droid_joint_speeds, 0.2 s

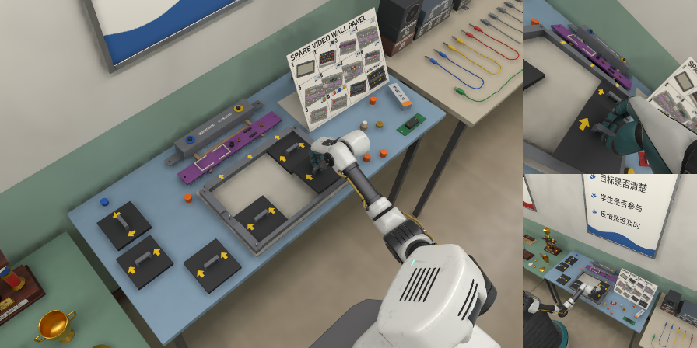R joints 28 25 76 26 -68 -6, 574 -420 87, -1 0 -100, 100 -2 -1, 7, tips 15 35 124, 25 57 125, 7 58 125, -10 43 55, -22 42 51. Torso joints 398. Base. Camera 5 322 1367, 43 -37 -82, -66 -75 -1

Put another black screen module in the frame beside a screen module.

[0.03, -0.05, -0.20, -0.02, 0.17, -0.08, 1.00, 0.000, 0.000, 0.000, 0.000, 0.000, 0.000, 0.000, 0.000, 0.000, 0.000, 0.000, 0.000, 0.000, 0.000, 0.000, 0.000, 0.000, 0.000, 0.00]
